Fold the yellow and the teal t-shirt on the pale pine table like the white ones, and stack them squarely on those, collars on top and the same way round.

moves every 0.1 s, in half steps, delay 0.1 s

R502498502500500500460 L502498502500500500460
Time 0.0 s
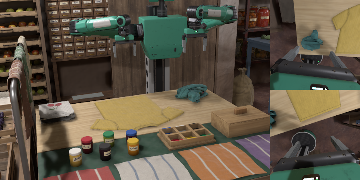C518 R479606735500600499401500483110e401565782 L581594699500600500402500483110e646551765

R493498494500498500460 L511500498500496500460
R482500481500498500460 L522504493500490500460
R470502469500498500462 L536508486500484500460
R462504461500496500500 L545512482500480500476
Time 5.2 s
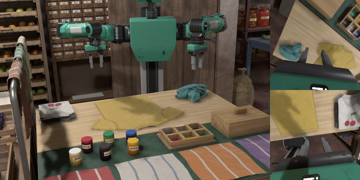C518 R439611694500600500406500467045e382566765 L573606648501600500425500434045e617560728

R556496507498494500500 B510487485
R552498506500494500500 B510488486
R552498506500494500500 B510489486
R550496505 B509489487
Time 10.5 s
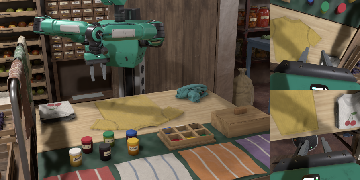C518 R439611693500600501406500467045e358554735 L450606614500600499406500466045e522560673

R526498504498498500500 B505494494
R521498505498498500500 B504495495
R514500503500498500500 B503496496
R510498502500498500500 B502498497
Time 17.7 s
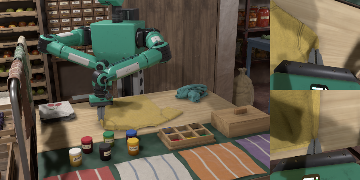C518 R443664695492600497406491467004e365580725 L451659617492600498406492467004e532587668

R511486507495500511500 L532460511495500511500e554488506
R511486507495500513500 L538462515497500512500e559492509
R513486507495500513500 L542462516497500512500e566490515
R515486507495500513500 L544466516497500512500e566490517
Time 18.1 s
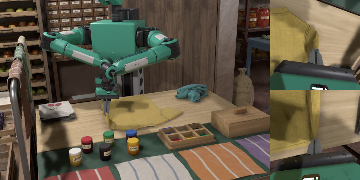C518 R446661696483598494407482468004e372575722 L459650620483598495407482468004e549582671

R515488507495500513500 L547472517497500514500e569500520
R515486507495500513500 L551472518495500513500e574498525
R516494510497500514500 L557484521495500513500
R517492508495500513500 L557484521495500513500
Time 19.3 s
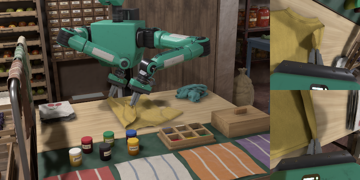C518 R456659700457589485416454471004e397570716 L491647630457589485416454471004e590586692

R511506507497500512500 L534528514495500511500
R509506506497500512500 L530530513495500511500
R507508506496500509500 L524528510498500510500
R505506505496500509500 L521528509498500510500
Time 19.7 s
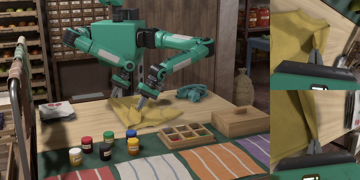C518 R459660701448584483421446472004e407571716 L499654633449584483421446473004e598590701

R503506505496498509500 L515526507496500507500e511504513
R503506503498500508500 L513526507496500507500e510500510
R503506503498500508500 L509522506498498508500
R502504502497500505500 L509520504499498506500
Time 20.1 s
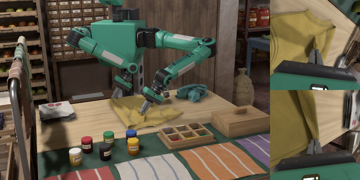C518 R460662701444581481424441473004e411572715 L502660634444581481423441474004e600590703

R502500502497500503500 L505510503
R499500504
hold
hold
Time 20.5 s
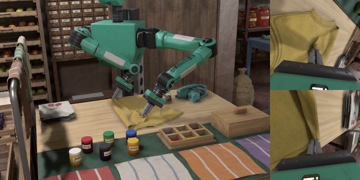C518 R460663701442579480426438474004e413573715 L504663634442579480425439473004e601591704

R500498502
hold
hold
hold
L500498502
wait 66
R500498502500500500520 L500498502498500502520
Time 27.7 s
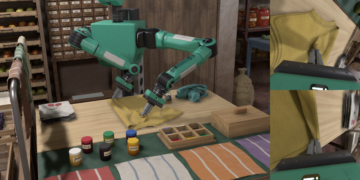C518 R460663701442579480426438474004e413573715 L504663634442579480425439473004e601591704

hold
L499496504500500500500
hold
hold
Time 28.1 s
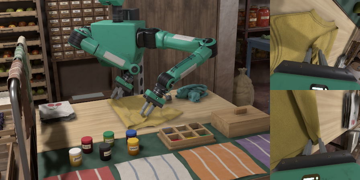C518 R460663701442579480426438474024e413573715 L504663635442579480426439474024e601591705

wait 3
L498498502
hold
L498498502
hold
hold
R498498502500500498526 L497498503500500498526
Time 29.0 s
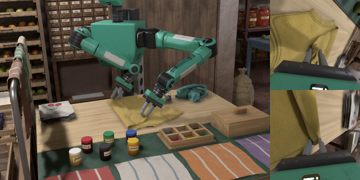C518 R460663701442579480426438474024e413573715 L503663634442579480426439474024e601591704

R496494501503500488500 L495494503505502489500
R493490503507500477500 L493492503507502477500
R491496502511500470500 L494500501509500469500
R492494500511500468500 L494496501509500467500
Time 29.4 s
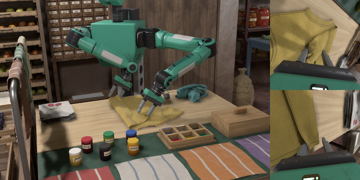C518 R459662701450585483420447472050e403572716 L503662634450585483419448472050e597590700

R496492501509500467500 L497494503511500468500
R498496502509500467500 L499494504511500468500
R496502501511500468500 L502500502509500467500
R496506501511500468500 L503504503509502467500
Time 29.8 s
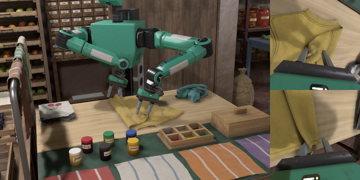C518 R459661701469594489411467469050e391574717 L502661634469594490411467469050e592588694

R497510503511500468500 L503508503509500467500
R501510504511500468500 L505508505509500467500
R503508503508500475500 L507506506508500473500
R507504504504500482500 L509500504506500483500
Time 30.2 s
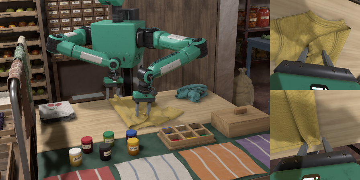C518 R458663701494600498406494467050e375582720 L503664635494600498406494468050e581586685

R515502507502500490500 L515498507502500492500
R522500511 L522498511
R530500513 L530498513
R536500514 L536498514
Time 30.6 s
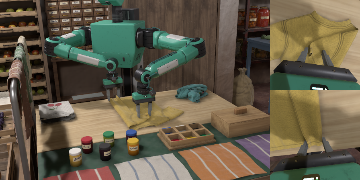C518 R461664702500600500406500467050e374584720 L506664636500600500405500467050e581586686

R540500515 L540498515
R544498516 L542498516
R543498518 L541498518e526492520
R541498518 L540496515e522494519
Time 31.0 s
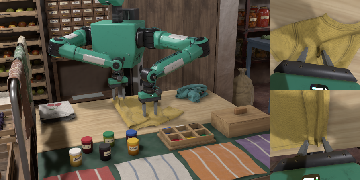C518 R470664705500600500406500467050e384585718 L515664639500600500405500468050e589586692

R536492514 L534490514
R534484514 L532486513
R532474513 L532474513
R534468514 L530466513
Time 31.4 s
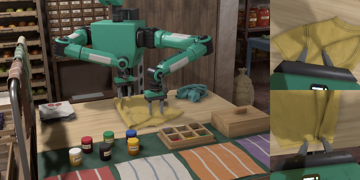C518 R477663707500600500406500467050e389585717 L522663641500600500405500468050e594585696

R536466514 L532464513
R540470515 L534468514
R544474516 L539472517
R547474519 L541474518
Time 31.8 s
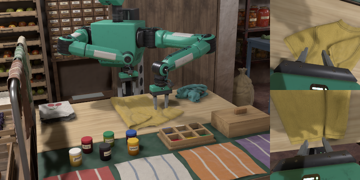C518 R486656710500600500406500467050e398581715 L530656644500600500405500468050e601584704

R551476520 L543476518
R553478518 L545478520
R555480519 L547478521
R551482518 L545480520
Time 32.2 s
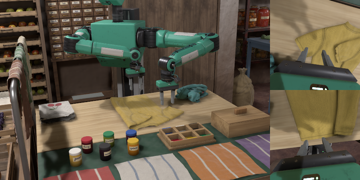C518 R496652714500600500406500467050e405580715 L538652647500600499405499468050e606584710

R532488513 L526486512
hold
L498498502502500498500
hold
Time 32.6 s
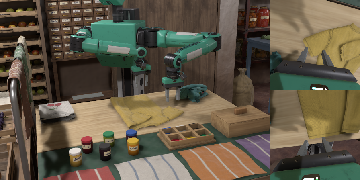C518 R503649716500600500406500467050e412579715 L544649650500600500405500468050e609584715

L500498502500500500500
hold
hold
R502508502500500500490 L505508505500500500490
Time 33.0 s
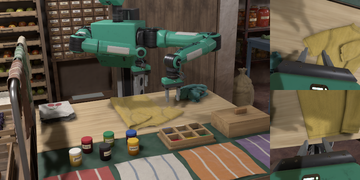C518 R503649716500600500406500467050e412580715 L545649650500600500405500468050e609584715

R505520503 L511518507
R509534506 L519532508
R511542507 L524542510
R511546507 L528548513
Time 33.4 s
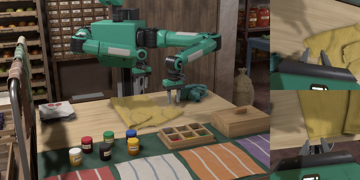C518 R505655716500600500406500467040e415583715 L547655651500600500405500468040e610585717

R513544505e518550502 L526546512
R511536507e512558503 L519536508498500500500
R507526506500502500500e507554504 L513524505
R502512502e503534503 L507512506
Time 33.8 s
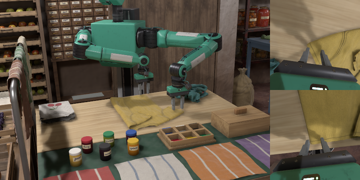C518 R507664717500600500406500467040e417593715 L552664652500600500405500468040e612586720

R502502502
hold
hold
hold
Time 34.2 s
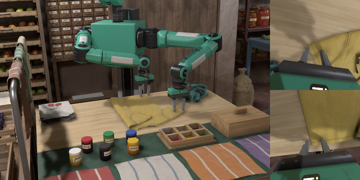C518 R507665717500600500405500468040e417595716 L553665653500600500405500467040e612586720

hold
R498500502 L500500502
R498502502 L500502502
R500504502 L500504502
R500504502 L500502502
R499504504 L500502502
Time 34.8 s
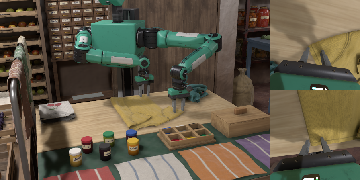C518 R507666717500600500405500468040e417595716 L553666652500600500405500468040e612586720

L499504504
R500502502 L499504504
R500504502 L500504502
R500504502
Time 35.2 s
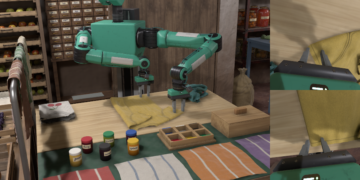C518 R507667717500600500405500468040e417595716 L553667653500600500405500467040e612586720

R500504502
hold
hold
R494504501500500500490 L496502501500500500490
R488502497500500498490 L488504499500500500490
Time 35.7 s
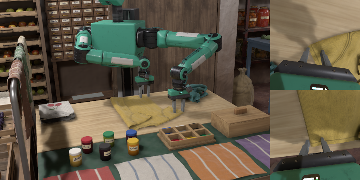C518 R507667717499600500405499468035e417596716 L553667652500600500405500468030e612586719

R482502496500500498490 L482502496500500500490
R480504496500500500490 L480502496500500500490
R484504496500500500490 L484502496500500500490
R490502498500500500490 L492502500500500500490
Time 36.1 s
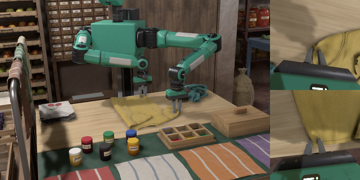C518 R504667716499600500405499468015e414595715 L550667651500600500405500467019e610586717

R496502501500500500493 L498504502500500500490
R498504502500500500495 L500504502500500500495
L500502502500500500495
hold
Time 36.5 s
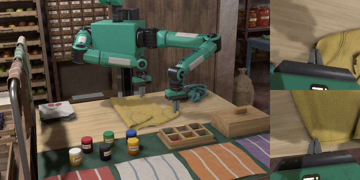C518 R504667716500600500405500468004e413595715 L549667651500600499405500467003e610586717

hold
hold
R500502502 L500504502500500500490
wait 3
R498500502500500498500 L498492502
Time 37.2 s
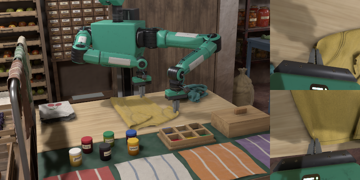C518 R504667716500600500405500468004e413595715 L549667651500600499405500467003e610586717

R496496501 L494482501502500498500
R496492501501500496500 L488472497503500497500
R496488501501500496500 L484466496501500496500
R496486501501500496500 L484464496501500496500
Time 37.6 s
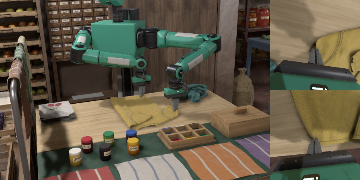C518 R503666716501600501405502467004e412595715 L548663651501600501405501467003e609586716

R494486501501500496500 L482464496501500496500
R492486500501500496500 L477462495501500496500
R492486500501500496500 L473460492501500496500
R492486500501500496500 L469460491501500496500
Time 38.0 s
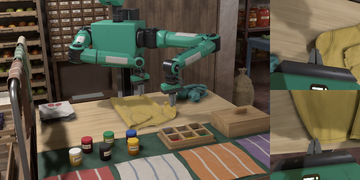C518 R502663715504600501406504467004e409595715 L544656649504600502406504467003e607585713

R490488500501500496500 L465462490501500494500
R488486499501500496500 L459462489501500494500
R486486499501500494500 L456464488
R486488497501500494500 L452468485501500496500e462484459
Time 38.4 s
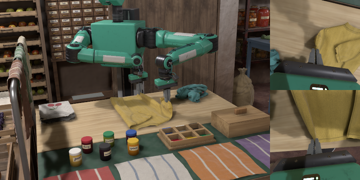C518 R500661715507600502406507467004e405594715 L536648646507600503406508467003e603584706

R484490496503500495500 L448472484501500494500
R484490498 L444476483501500494500
R482492496501500496500 L444480483501500494500
R484492496501500494500 L444486483501500494500
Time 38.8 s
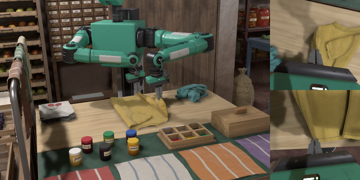C518 R497659714510599504406511468003e400594715 L525643642511599504406511467003e594581697

R484496498501500494500 L440494482
R482498498501500494500 L440500482501500496500
R482498496501500494500 L442504483501500494500
R482500496501500494500 L446508486501500494500
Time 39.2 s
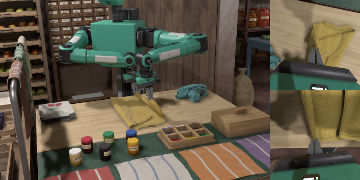C518 R493658712515599505407516468003e393595716 L512642637515599506407516467003e581581685

R484502498501500496500 L448512486501500496500
R486504499503500497500 L452516485501500496500
R488504499503500497500 L454522485501500494500e445504471
R488504497501500494500 L458526488e447504473
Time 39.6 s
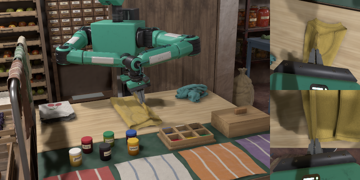C518 R490659711518598507407519468003e389597717 L502646634518598507407520468003e570582679

R488506499 L461526491499502496500
R490506500501500496500 L469526493499502496500
R492506500501500496500 L473528492501500496500
R492506498501500496500 L477528493501500496500
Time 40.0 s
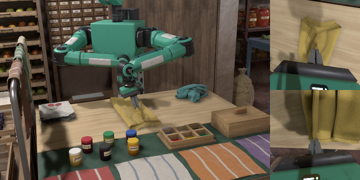C518 R488661711521597507408522468003e386599718 L495653631521597508408522468003e561583675

R494506501501500496500 L479526495501500496500
R496506501501500496500 L484524496
R496506501501500496500 L486522499500500498500
R496506501 L490520498498500498500
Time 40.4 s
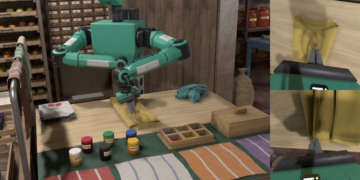C518 R487662710524597508409525468003e383600719 L491658630523597509408525468003e556586673

R496504501500500498500 L490518500499500496500
L494510501500500498500
hold
hold
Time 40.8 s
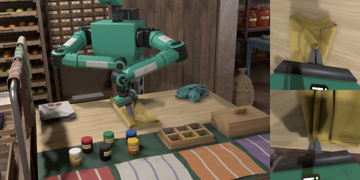C518 R486663710525597508409526468003e383601719 L490661629524597509409526468003e554588672

hold
hold
hold
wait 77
R499496504495500511537 L502494502495500511537
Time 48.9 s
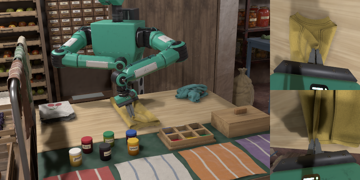C518 R487663710524597508409526468003e383601719 L490661629524597509409526468003e554588672

R501492504493500523500 L503490503493500523500
R503490505489500528500 L507488504489500528500
R501492504489500528500 L503490505489500528500
R495496503489500530500 L499494504489500528500e550500522
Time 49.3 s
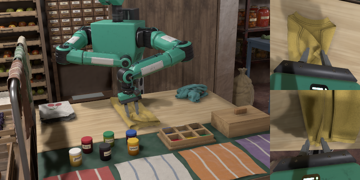C518 R487662710509600503406509467040e390595717 L491660630509600503406509467040e562588675

R496498501489500532500 L496498501491500529500
R496498499488500534500 L496500501491500531500
R496498501488500534500 L496500501491500531500
R492498500489500530500 L496500501492500525500
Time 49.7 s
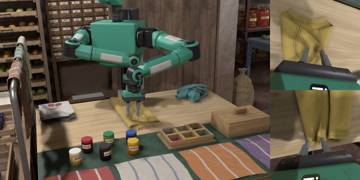C518 R486662710486599495407485468040e403587715 L490660630488599496406487468040e573589681

R490498500492500525500 L492498500493500521500
R482498498494500515500 L484500500495500511500
R476498497 L476500497
R467498492500500500500 L465500492
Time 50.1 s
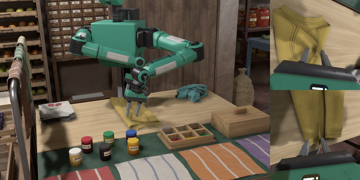C518 R483662709471595489410469469041e411583715 L487660629476597492409474469040e577591683

R461498491 L461500489
R459498489 L458498488
R459500489 L459498489
R463500490 L463498492
